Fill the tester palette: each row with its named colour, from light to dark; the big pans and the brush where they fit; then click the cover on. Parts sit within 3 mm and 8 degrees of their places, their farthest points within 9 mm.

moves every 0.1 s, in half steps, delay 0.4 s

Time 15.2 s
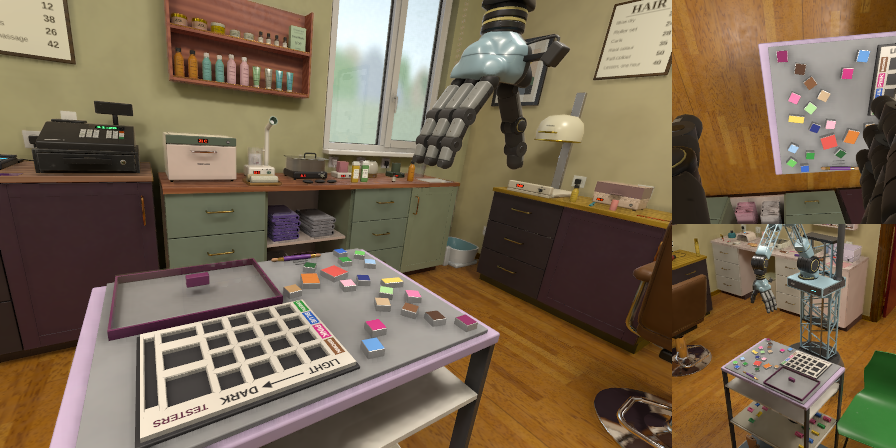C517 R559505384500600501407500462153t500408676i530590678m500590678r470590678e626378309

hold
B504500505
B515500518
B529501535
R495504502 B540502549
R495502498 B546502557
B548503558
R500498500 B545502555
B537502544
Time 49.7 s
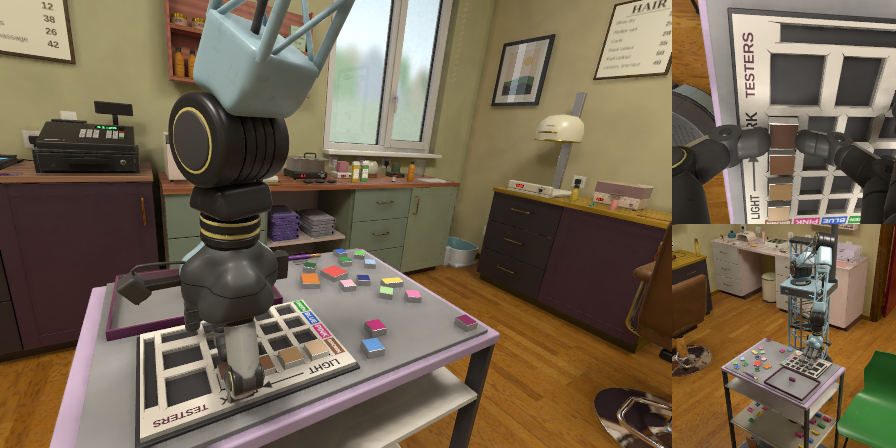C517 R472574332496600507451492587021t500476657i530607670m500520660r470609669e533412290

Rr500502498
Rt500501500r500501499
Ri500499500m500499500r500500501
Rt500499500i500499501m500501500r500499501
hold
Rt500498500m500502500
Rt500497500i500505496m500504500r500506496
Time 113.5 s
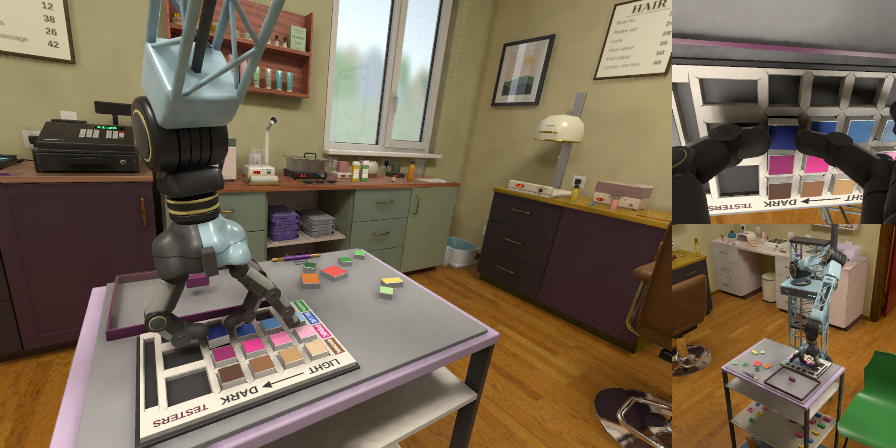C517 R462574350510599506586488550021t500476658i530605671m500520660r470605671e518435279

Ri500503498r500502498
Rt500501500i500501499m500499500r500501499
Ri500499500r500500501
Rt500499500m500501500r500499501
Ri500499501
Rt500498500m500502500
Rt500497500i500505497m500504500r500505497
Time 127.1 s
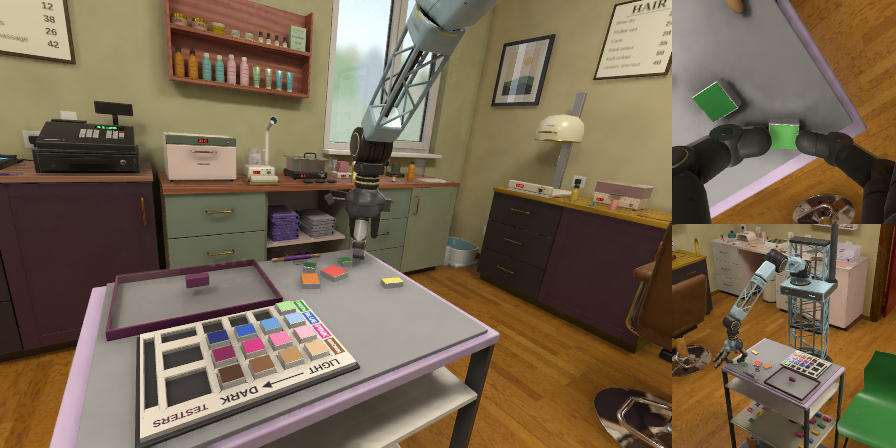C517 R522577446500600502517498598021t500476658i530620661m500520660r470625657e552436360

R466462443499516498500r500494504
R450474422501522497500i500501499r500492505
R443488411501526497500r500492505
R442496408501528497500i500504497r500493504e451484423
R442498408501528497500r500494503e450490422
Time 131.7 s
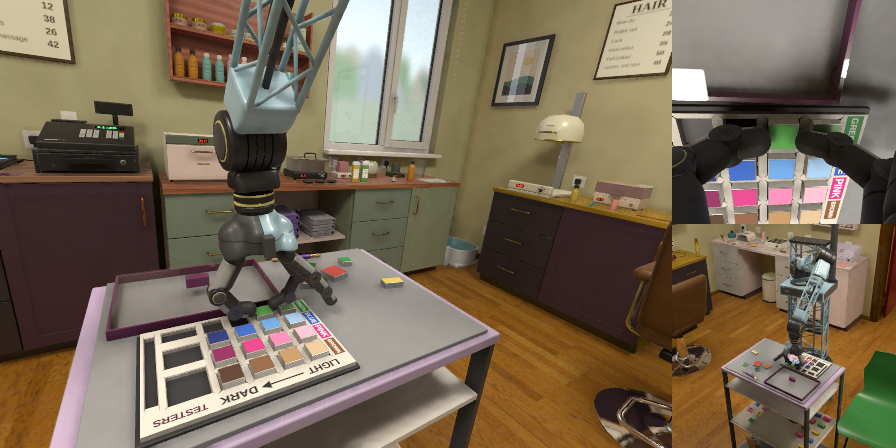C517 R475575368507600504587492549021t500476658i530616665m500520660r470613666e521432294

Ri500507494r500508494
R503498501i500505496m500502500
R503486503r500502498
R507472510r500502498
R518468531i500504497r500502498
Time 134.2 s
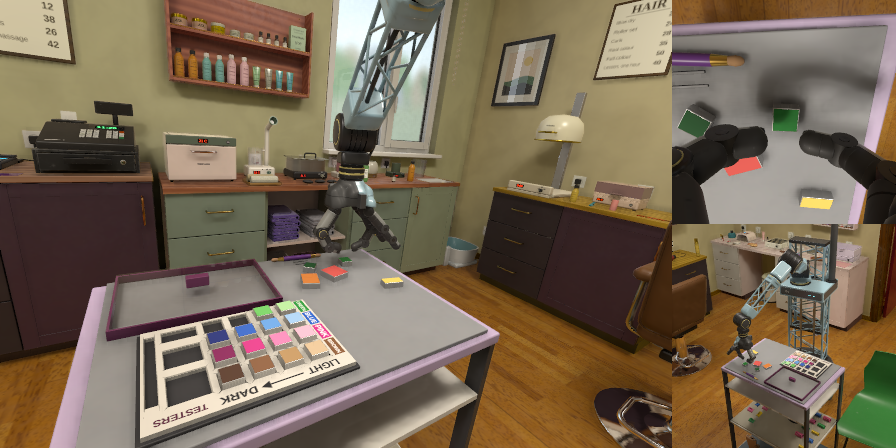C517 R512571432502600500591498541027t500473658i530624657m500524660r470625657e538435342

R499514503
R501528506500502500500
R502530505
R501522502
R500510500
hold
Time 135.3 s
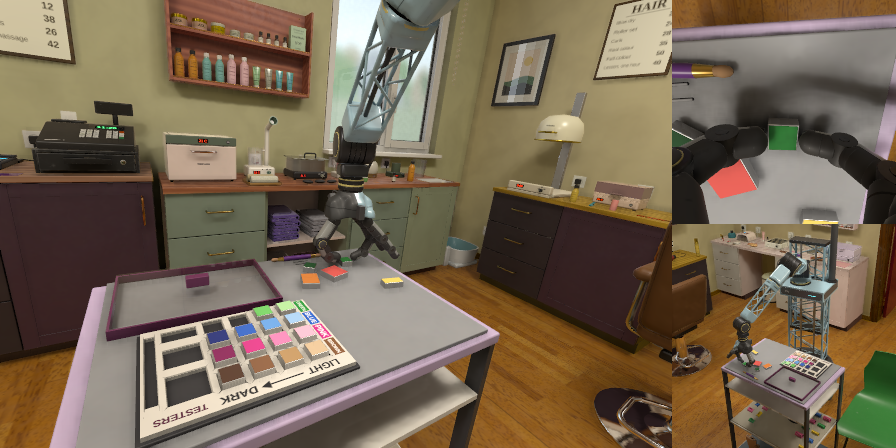C517 R513577433502600500592498540027t500473658i530624657m500524660r470625657e537439344

Rt500499500m500499500
Rt500500499i500499501m500497498r500498501
Rt500501499i500493506m500495498r500493506
R499494498r500493506e495500493
R499478498t500503499i500492506r500492506
R489466485i500492506r500492506
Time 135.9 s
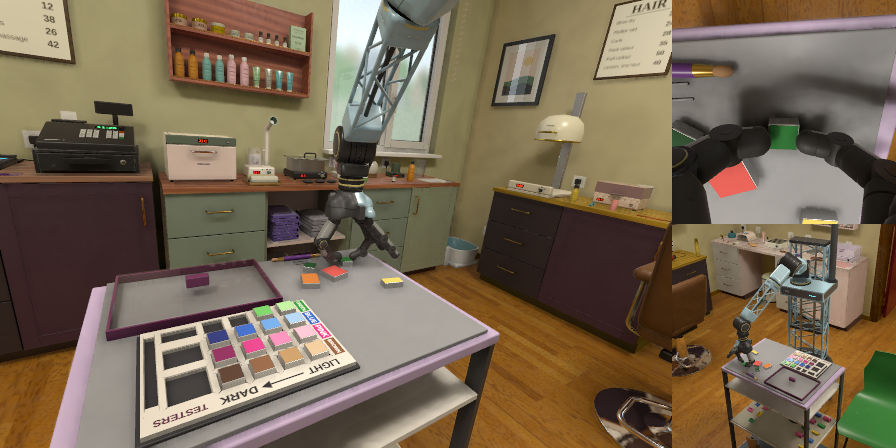C517 R513577433502600501592498540021t500476658i530624657m500521660r470625657e537439344

R475460463500498500500t500504499i500492506m500495498r500492506
R458466440i500492505r500492505
R449480424501496497500i500492505r500492505
R444490418i500493504r500493504
R441496417501496497500i500493504r500493504
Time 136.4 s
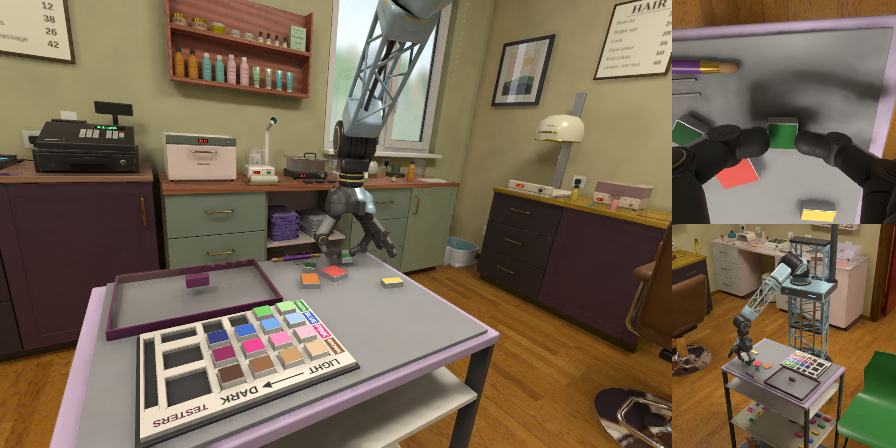C517 R511572431501600501592498540021t500476658i530614665m500519660r470614665e536435339

R442498418501496497500
R441500417e473498433
R443500416499496498500
R443500416499496498500
R444498418501496497500
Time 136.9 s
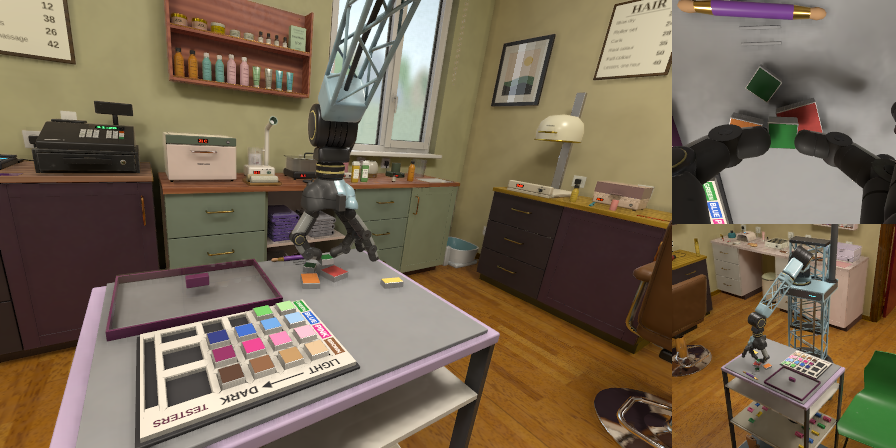C517 R499568412503600502590497543020t500476658i530604672m500519660r470604672e531430326

R444500418501496497500
R443500416499496498500
R443500416499496498500
R446502423
R452504431501496497500
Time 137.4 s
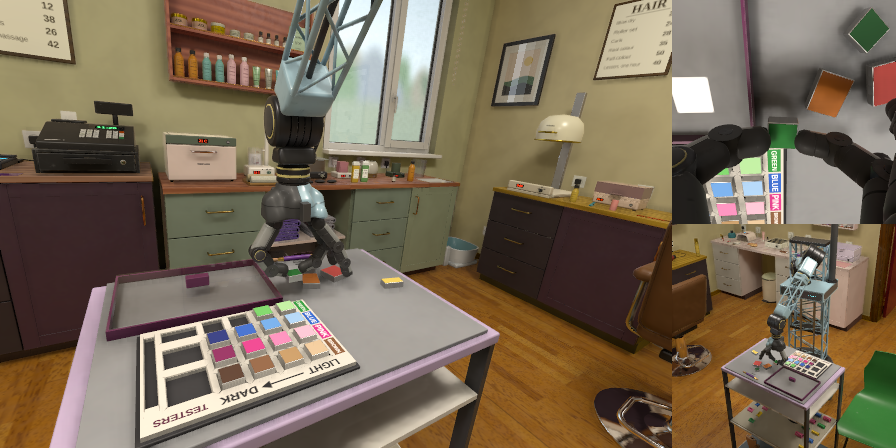C517 R483568389504600503589495546020t500476658i530601673m500519660r470601673e526429308

R466506452e487514460
R480508470500498500500
R491508484
hold
hold
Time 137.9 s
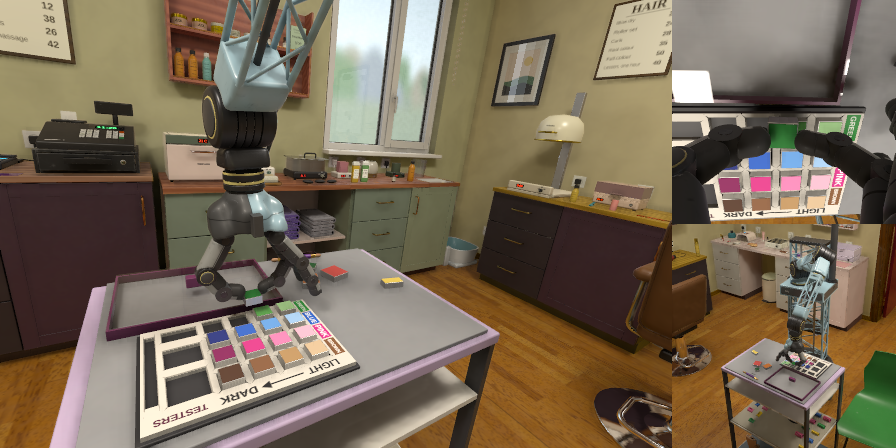C517 R469568368506600503587493549020t500476658i530601673m500519660r470601673e522430293

hold
R500508500500498500500t500503498m500496499
R500518500i500502499m500497499r500502499
R500522500i500505497r500505497
R501518502t500502499i500506496m500497499r500507496
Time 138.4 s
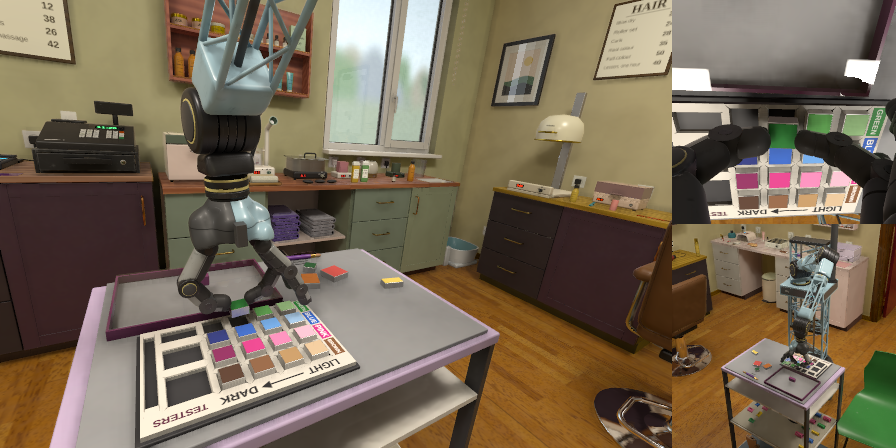C517 R466570363506600503587493549020t500476658i530601673m500519660r470601673e521432290

R501512502i500507496r500507496
R500508500i500506496r500506496
R500504500i500505497r500505497
Ri500504497r500504497
Ri500503498m500498499r500503498
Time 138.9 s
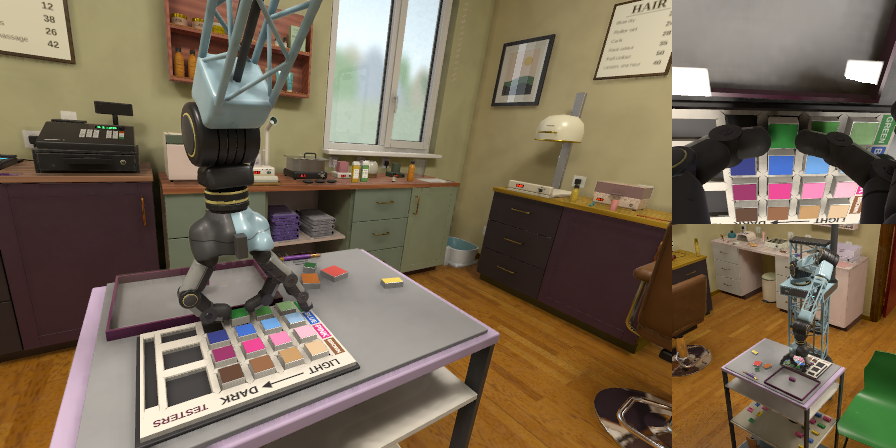C517 R466574363507600504586492550020t500476658i530606670m500520661r470606670e519434290

Ri500503498r500503498
Rt500501499r500501499
Rt500501500i500499500m500499500r500499500
Rt500499500i500498501m500501500r500498501
hold
Rt500498500m500502500
Rt500496500i500505497m500504500r500505497
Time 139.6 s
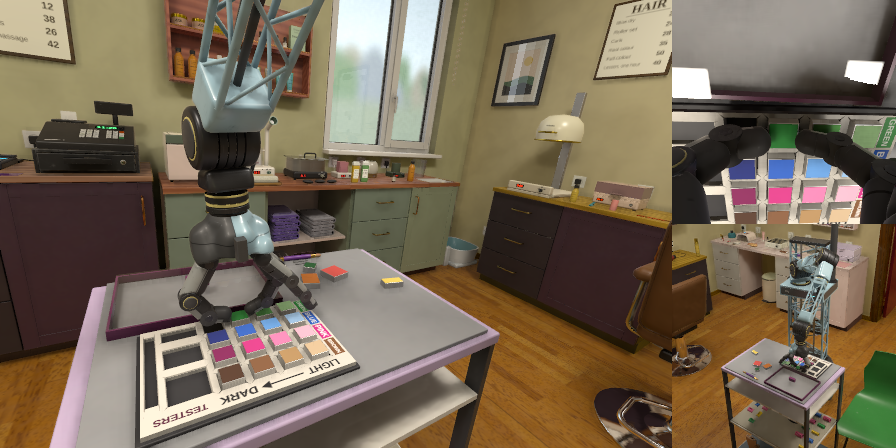C517 R466575363506600504586493550020t500476658i530613666m500520661r470613666e519435291

Rt500498500i500508495r500508494
Ri500509494m500502499r500509494
R500498500i500506495m500502499r500506495
R502486504
R505474511500498500500i500502498m500501500r500501499
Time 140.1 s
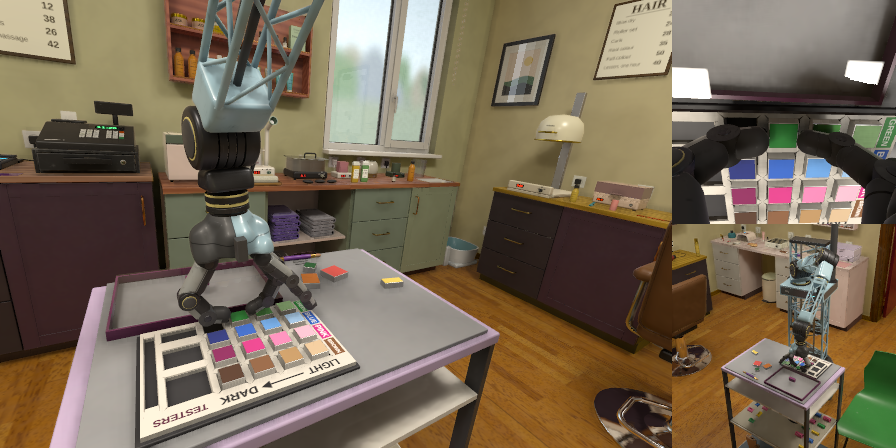C517 R466575363506600504586493550025t500474658i530614665m500522661r470614665e519435291

R517470534498490501500i500503498r500503498
R528476558498478501500i500503497m500499500r500503497
R537486580496470502500i500505496r500505496
R541492587497464503500i500504496
R543496592497462503500
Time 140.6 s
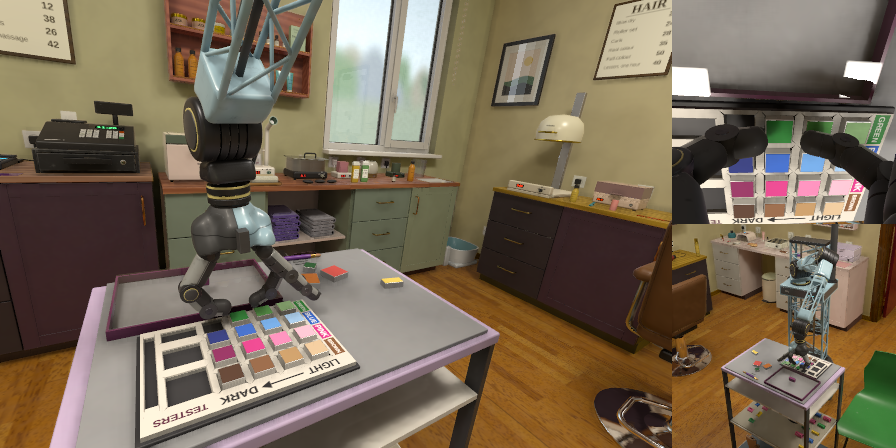C517 R467571365506600504585493552028t500474658i530619662m500525660r470619662e520433291

R545500592496462502500
R543502592496462502500r500501499
R543502592497462503500e528506577
R542500591497462503500
R543500588497464503500
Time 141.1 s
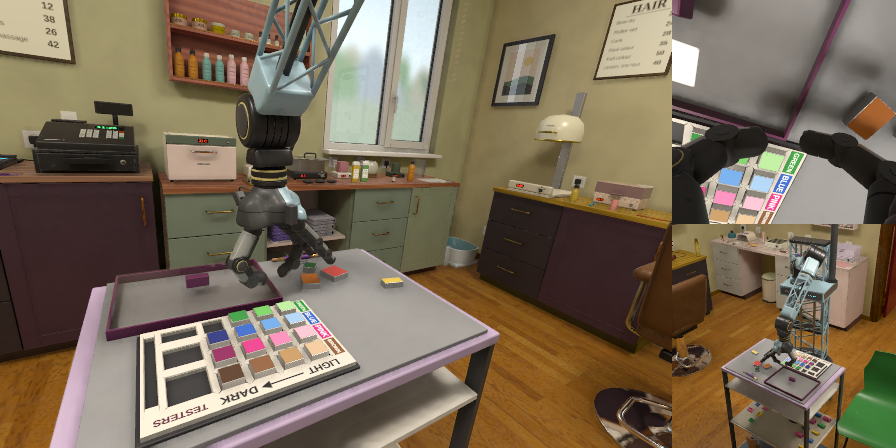C517 R477568387504600503566495575027t500474658i530624657m500524660r470624658e526429309

R537502580497464503500
R532504567499464503500
R519508544499470503500
R511508524499480503500
R506506508
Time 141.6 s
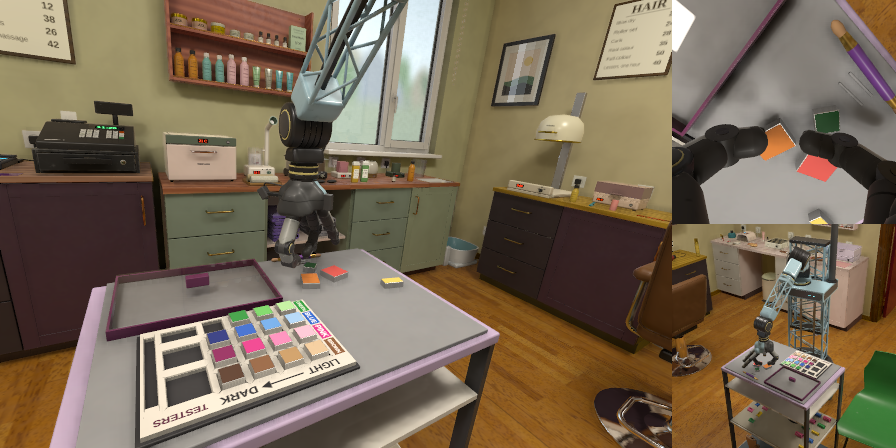C517 R488569412501600501535499594027t500474658i530625657m500524660r470625657e534430330

R501502502500498500500
hold
hold
R499514503
R497530503
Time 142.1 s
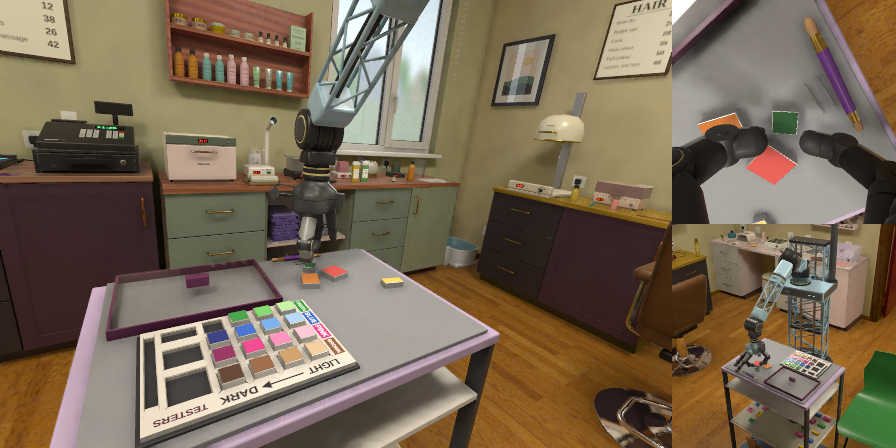C517 R492571421500600500516500599027t500474658i530625657m500524660r470625657e539433341

R497532503
R498522501
R502510499
hold
hold
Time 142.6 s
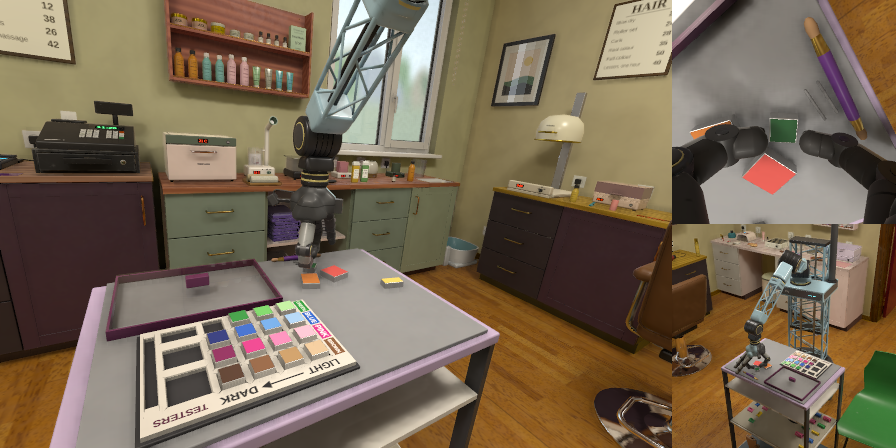C517 R491575421500600499515501599027t500474658i530625657m500524660r470625657e538435342

R500500500
Rt500502500m500499500
Rt500505500m500495500
hold
Rt500504500m500495500
Rt500499500i500499501m500498499r500499501
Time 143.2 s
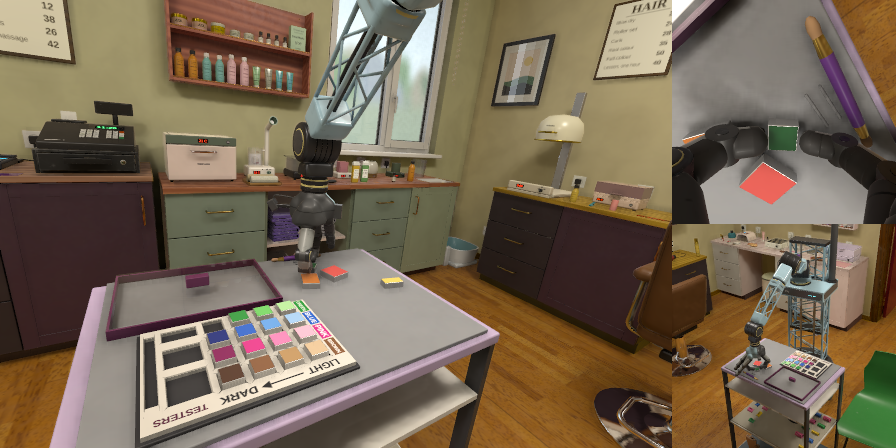C517 R491577421500600500515500599027t500474658i530625657m500524660r470625657e538437343

Rt500501499i500495504m500496498r500494505
R502500499i500493506m500496497r500493506
R499486498t500503498i500492506m500496498r500493506
R497472493t500503499i500492506r500492506
R486460473502508499500i500492506m500496499r500492506
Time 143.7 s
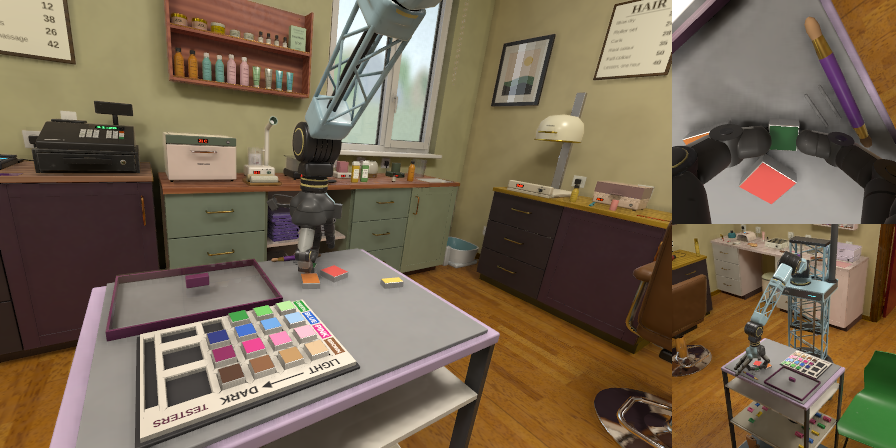C517 R491577421500600500515500599021t500476658i530624657m500521660r470624657e538437343

R472460451504518498500i500492505r500492506
R458472431503526497500i500492505r500492505
R455486417503532497500i500492505
R453494414503534497500
R452496412505532496500t500503498i500494504m500495498r500496502
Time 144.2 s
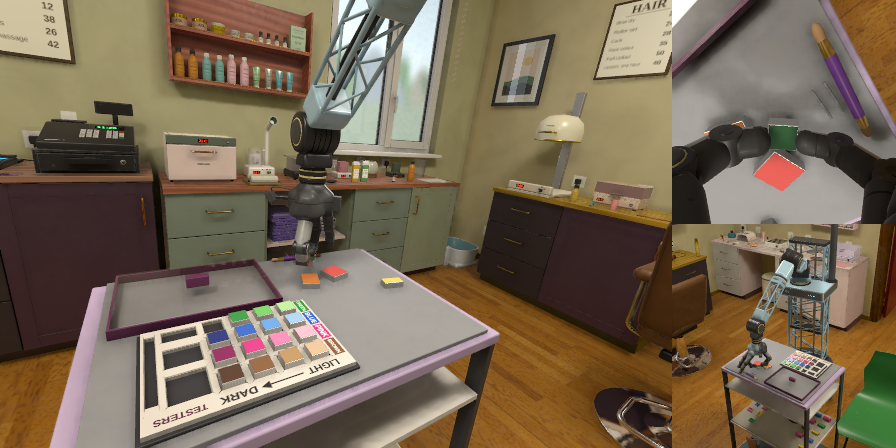C517 R489571417500600500520500598021t500476658i530613666m500520660r470613667e538433340

R450500413505532496500i500495503r500495502e460506415
R450500413505532496500e462510414
R450500413503532497500e468512418
R451500414503532497500
R451500414503532497500
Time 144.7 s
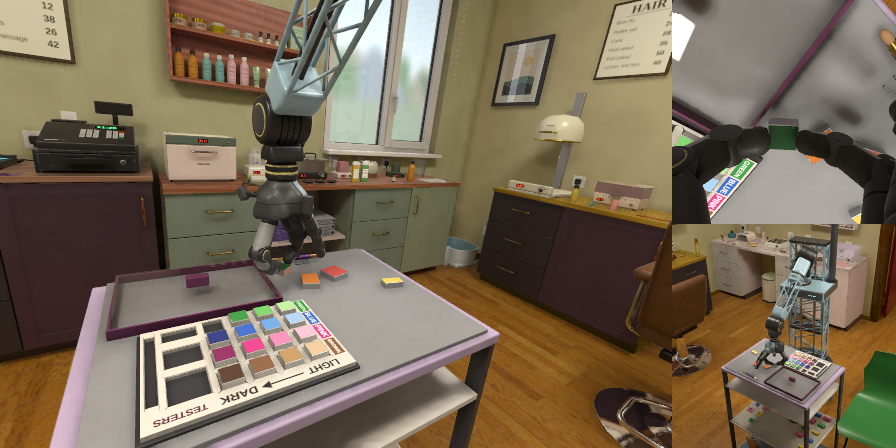C517 R477568395503600503547496588021t500477658i530603672m500520660r470604672e530429320

R453500414505532496500
R458502425505532498500
R465506437504532498500
R478508460501526497500
R488510477501518497500
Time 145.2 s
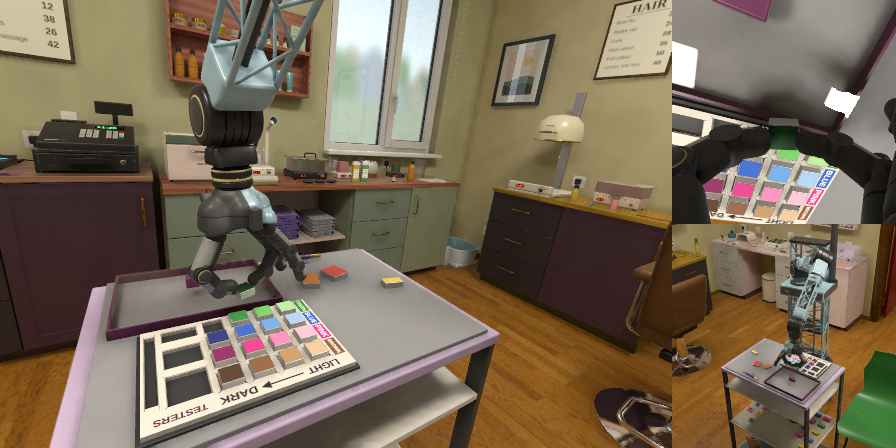C517 R464568371507600505572491569021t500477658i530600674m500520660r470601673e522432298

R494506492
hold
hold
hold
R500510500
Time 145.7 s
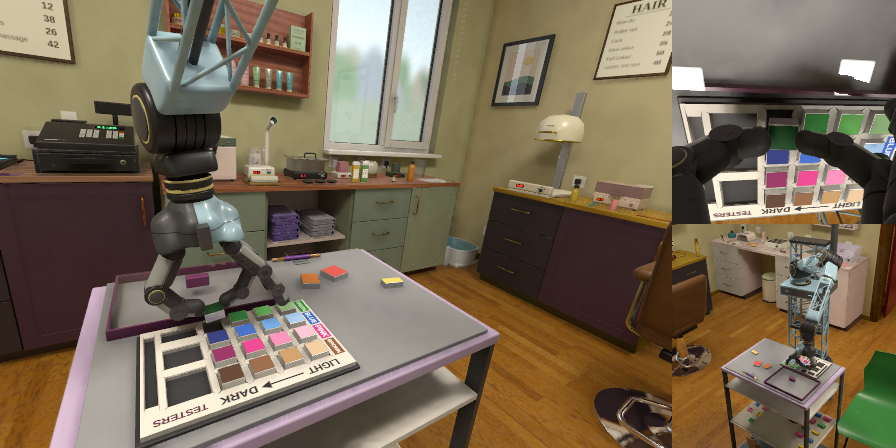C517 R457570358511599506586488550021t500477658i530600674m500520660r470601673e518438285

R501518502t500503499i500502499m500496499r500502500
R501522502t500502499i500504498m500497499r500504498
R500520500i500506496r500505497
R500514500i500507496r500506496
R500510500i500507496r500506496
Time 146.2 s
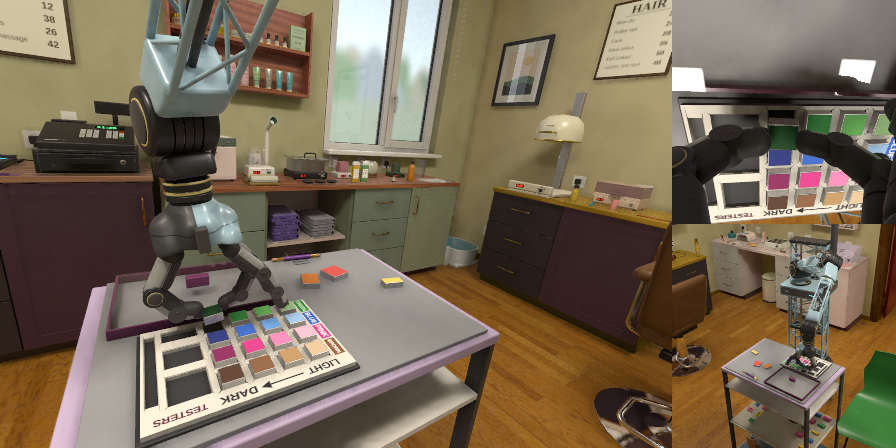C517 R457571358511599506586488550021t500477658i530600674m500520660r470601673e517438285

Ri500506496m500498499r500506497
Ri500504497r500505497
Ri500504498
Rt500501500i500503498r500502498
Rr500501499
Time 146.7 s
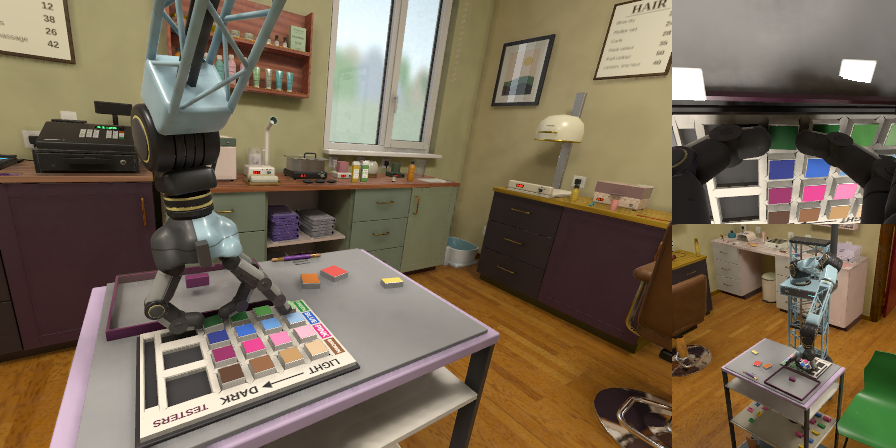C517 R457575358511599506586488550021t500477658i530609669m500520660r470608669e516441286

Ri500497501m500499500r500500501
Rt500499500i500497501m500501500r500499501
Ri500503497
Rt500498500i500505496m500502500
Rt500498500i500505496m500502500
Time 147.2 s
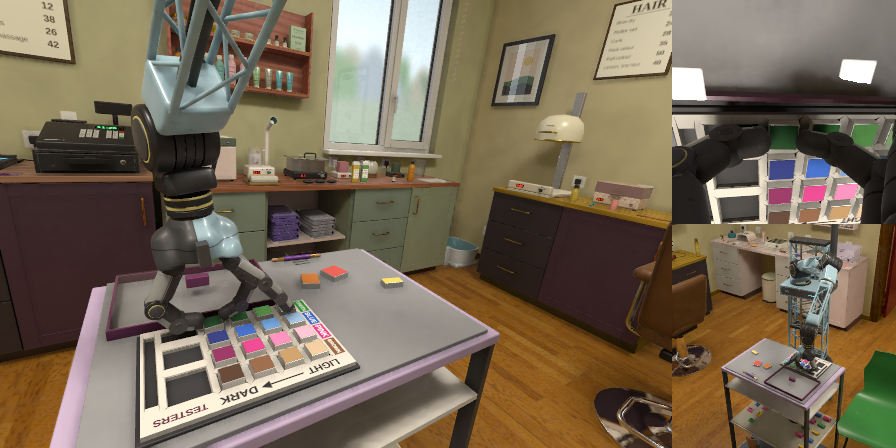C517 R457575358511599506586488550021t500477658i530610669m500520660r470613666e516441286

Rt500496500i500505496m500504500
Rt500493500i500509493m500507500r500504497
Rt500490501i500515488m500509500r500508494
Rm500508500r500510492
Rt500495500i500510492r500509493
Ri500514488
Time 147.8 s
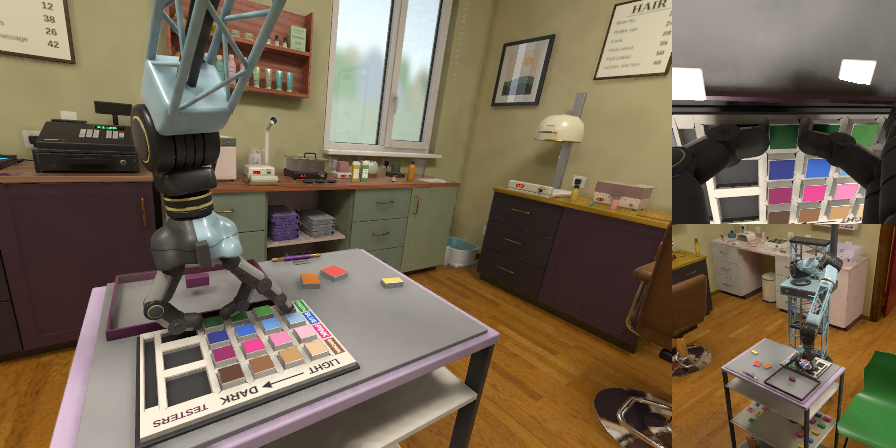C517 R457575358511599506586488550027t500474658i530606671m500524660r470612667e516441286

R500498500i500512490
R503488501m500501500r500501499
R504478505500498500500i500504496
R517472519500490500500
R533474536498480501500
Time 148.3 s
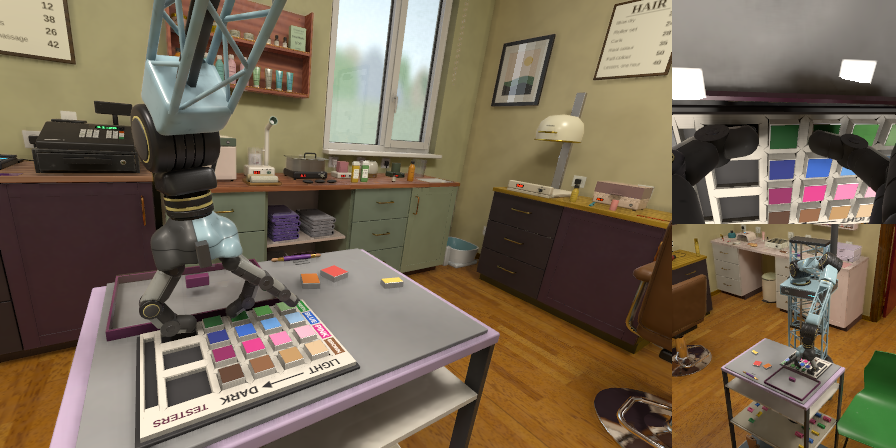C517 R457575358511599506586488550043t500466658i530616665m500532660r470623658e516441286

R544482550498466501500
R549490557498454501500
R553496560498446501500e524468550
R555498559496444500500e527468556
R555498559496444500500e532468562
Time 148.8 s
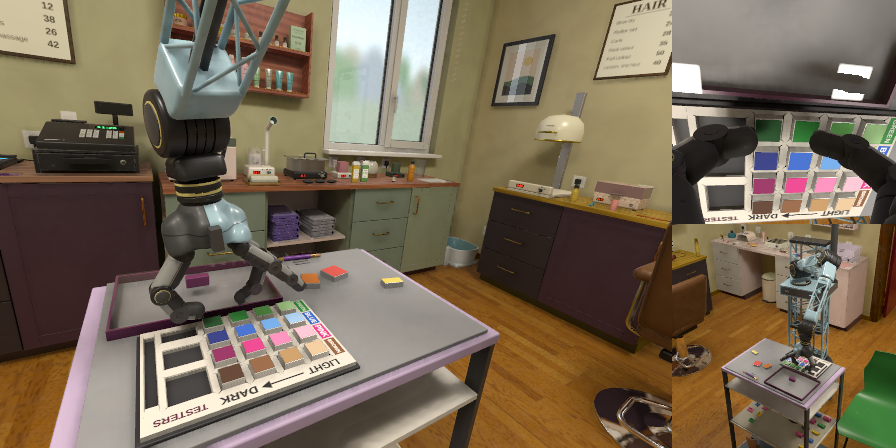C517 R461570362510599506582488557045t500465658i530625657m500533660r470624657e518436289

R553500560496442502500
R555500559496442502500
R555498559498444501500
R553498560498444501500
R553500560496444502500
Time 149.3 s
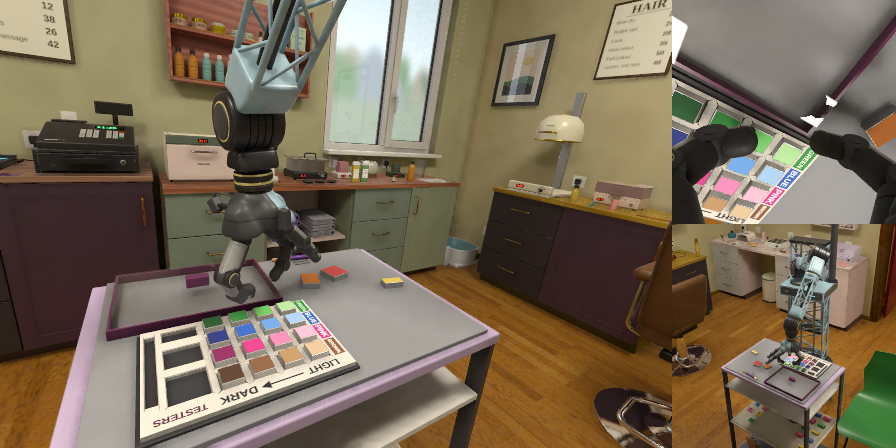C517 R474569378506600508545490589045t500465658i530625657m500533660r470624657e525427303

R555500561496444502500
R555500561496442502500
R552500558496442502500
R552500558496444502500
R547502551496450502500
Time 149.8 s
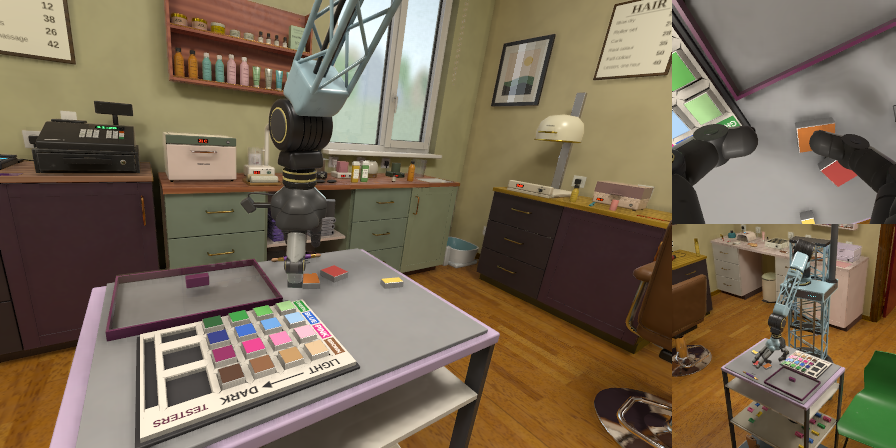C517 R488569395501600507492493599045t500465658i530625656m500533660r470624657e537420323

R539504544496456502500
R524508529498468501500
R514510516500480500500
hold
R501502502500498500500
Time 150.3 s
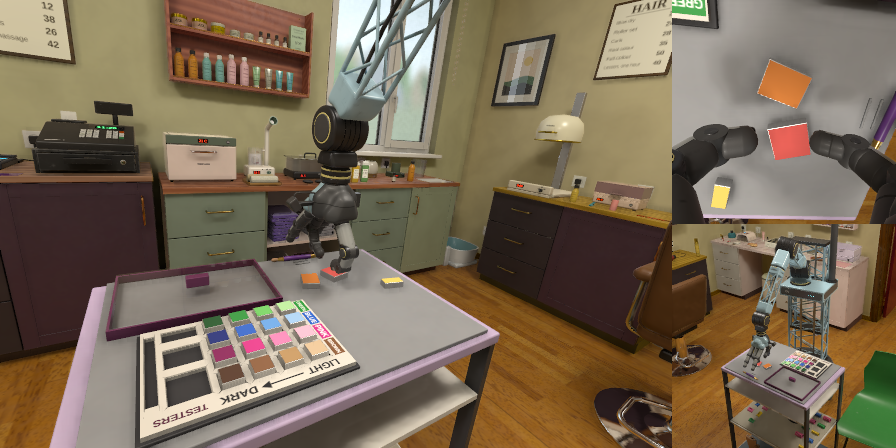C517 R502569410498600504443495582045t500465658i530625656m500533660r470624657e551417343

hold
R502500499
R502502499
R499514503
R498528505
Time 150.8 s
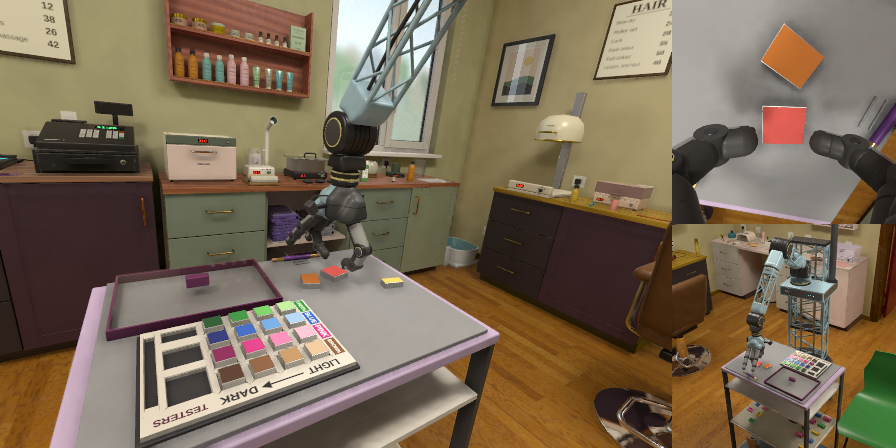C517 R505571415497600503429496571045t500465658i530625656m500533660r470624657e556418349

R499530503
R500522500
R500510500
hold
hold
